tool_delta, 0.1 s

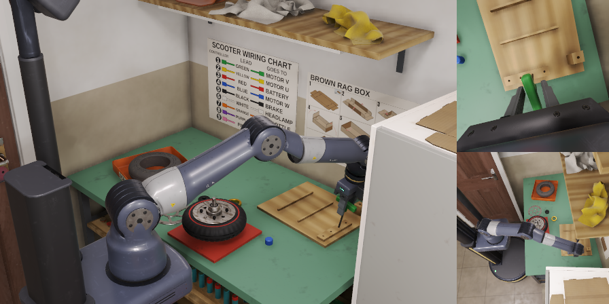R 347 959 1498, -12 97 20, 74 -5 67, 36. Base. Camera 1060, 0 45 89, 100 1 0

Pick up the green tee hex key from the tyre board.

R500500500500500500464 B500500500
